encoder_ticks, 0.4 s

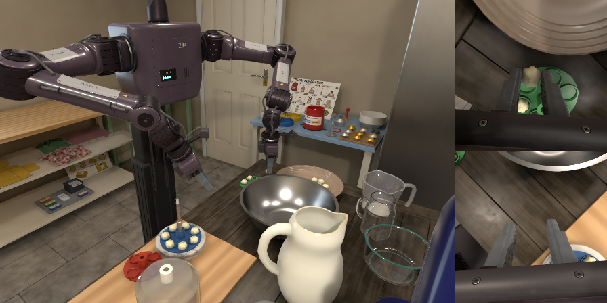R joints 92 63 -115 123 -37 -9 -98, 438 -122 155, 27 46 -85, 87 -50 1, 35. L joints 78 53 -106 108 -67 -16 9, 402 227 59, 1 0 -100, 72 -69 0, 22. Torso joints 909. Base. Camera 1023 -602 618, -65 63 -43, 70 72 0
3096,2761,738,3443,1625,1947,929,35,2932,2653,842,3278,1285,1871,2152,22,909,0,0,2048

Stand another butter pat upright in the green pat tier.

3096,2760,738,3442,1625,1947,929,35,2905,2638,855,3327,1271,1837,2314,21,909,0,0,2048
